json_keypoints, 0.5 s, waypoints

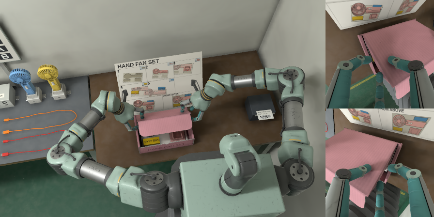R 468 28 977, -3 42 -91, -20 -89 -41, 45, tips 0 -31 147, 26 15 147, -26 16 147. L 451 274 977, 3 -42 -91, 32 -86 40, 45, tips 0 30 146, 26 -15 146, -27 -16 147. Base. Camera -180 218 2299, 46 -5 -89, -10 -99 0
{"right": {"points": [471.8, -22.3, 1085.3, 474.9, 57.4, 989.9, 461.6, -0.7, 963.3], "thumb": [0.0, -31.0, 146.5], "index": [26.1, 15.1, 146.8], "middle": [-26.3, 15.8, 146.7]}, "left": {"points": [448.0, 324.2, 1085.5, 461.8, 246.1, 989.7, 440.9, 301.7, 963.5], "thumb": [0.0, 30.2, 146.5], "index": [25.9, -15.3, 146.3], "middle": [-27.0, -15.5, 147.4]}, "base": [0.0, 0.0, 0.000]}

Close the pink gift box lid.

{"right": {"points": [455.4, -23.9, 1061.4, 458.4, 54.8, 965.5, 445.4, -1.5, 939.7], "thumb": [0.0, -29.1, 146.3], "index": [25.9, 14.9, 146.2], "middle": [-26.1, 12.5, 145.9]}, "left": {"points": [431.0, 322.7, 1062.8, 444.8, 245.1, 966.8, 424.2, 299.7, 941.0], "thumb": [0.0, 30.4, 146.5], "middle": [-25.9, -13.4, 146.4]}, "base": [-0.1, 0.2, 0.000]}
